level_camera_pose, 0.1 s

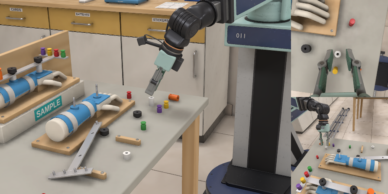R 9 473 1272, -42 90 12, 27 0 96, 30. Camera 516, -1 37 93, 100 2 0
R502618568458590512527500596030

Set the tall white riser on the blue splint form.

R502622567458590512526500596030
